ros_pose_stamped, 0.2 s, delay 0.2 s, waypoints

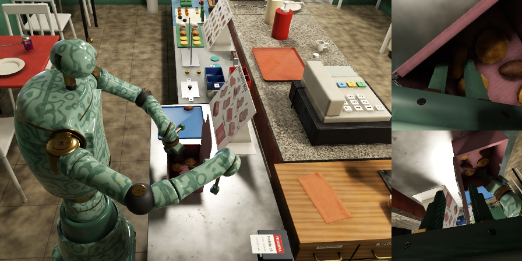R 566 -205 1063, -7 57 -82, -99 4 11, 35. L 451 91 849, 23 15 -96, 61 -79 2, 23. Base. Camera 384 -1093 2045, 9 75 -66, 99 -10 3
right_pose: {position: {x: 0.5662, y: -0.2046, z: 1.0635}, orientation: {x: -0.647, y: 0.700, z: 0.244, w: 0.179}}
right_gripper: {position: 0.0350}
left_pose: {position: {x: 0.4507, y: 0.0911, z: 0.8485}, orientation: {x: -0.937, y: -0.320, z: -0.134, w: 0.036}}
left_gripper: {position: 0.0233}
base: {forward: 0.0000, left: 0.0000, turn_left: 0.000}

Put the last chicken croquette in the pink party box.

right_pose: {position: {x: 0.5656, y: -0.2046, z: 1.0631}, orientation: {x: -0.647, y: 0.700, z: 0.243, w: 0.179}}
left_pose: {position: {x: 0.4506, y: 0.0913, z: 0.8489}, orientation: {x: -0.937, y: -0.320, z: -0.134, w: 0.039}}
left_gripper: {position: 0.0323}
base: {forward: 0.0000, left: 0.0003, turn_left: 0.000}
